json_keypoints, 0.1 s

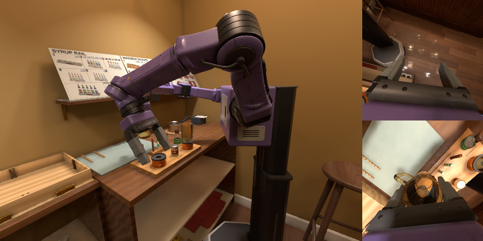R 570 -21 214, 8 -20 -98, -93 -37 0, 76. L 372 403 235, -51 22 -83, 40 92 0, 88. Base. Camera 241 820 428, 13 -96 -23, -99 -12 -4
{"right": {"points": [560.6, 2.7, 331.1, 614.5, -3.3, 213.8, 525.1, -38.5, 213.9]}, "left": {"points": [432.8, 376.7, 334.9, 393.8, 452.7, 234.8, 350.3, 353.8, 235.0]}, "base": [0.0, 0.0, 0.000]}

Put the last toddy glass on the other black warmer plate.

{"right": {"points": [544.0, 19.7, 335.0, 592.5, 21.4, 217.6, 523.3, -24.4, 217.7]}, "left": {"points": [432.2, 376.8, 335.1, 393.3, 452.8, 235.0, 349.7, 353.9, 235.2]}}
